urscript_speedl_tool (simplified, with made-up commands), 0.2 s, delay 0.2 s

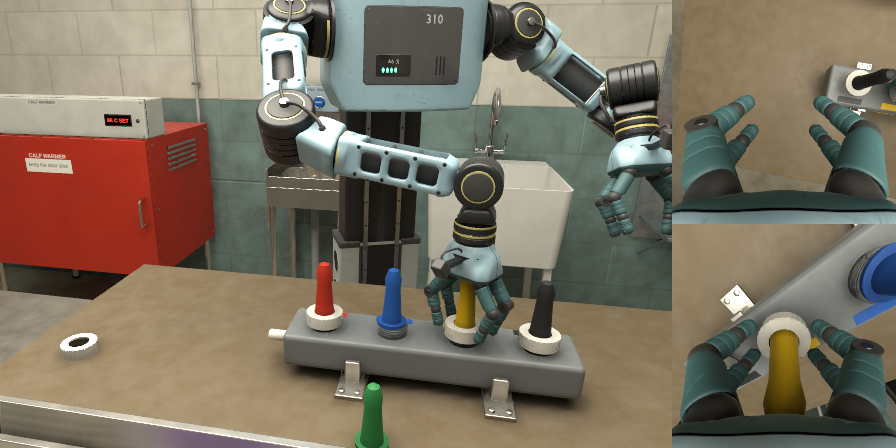R 200 387 685, -1 100 0, -70 0 72, 55, tips 19 -36 131, 19 36 130, -19 36 131, -19 -36 131. L 471 242 721, 4 90 -42, -100 6 4, 60, tips 19 38 131, 19 -38 131, -19 -38 131, -19 38 131. Base. Camera 493, 0 32 95, 100 0 0

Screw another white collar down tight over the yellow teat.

right: speedl(in_tool([0.000, 0.000, 0.002, 0.00, 0.01, -1.96]), a=5)
right: rq_move(128)
right: set_thumb([0.000, 0.000, 0.000])
right: set_index([0.000, 0.000, 0.000])
right: set_middle([0.000, 0.000, 0.000])
right: set_ring([0.000, 0.000, 0.000])
left: speedl(in_tool([0.000, 0.000, 0.000, 0.00, 0.00, 0.00]), a=5)
left: rq_move(118)
left: set_thumb([0.000, 0.000, 0.000])
left: set_index([0.000, 0.000, 0.000])
left: set_middle([0.000, 0.000, 0.000])
left: set_ring([0.000, 0.000, 0.000])
set_base([0.000, 0.000, 0.00])
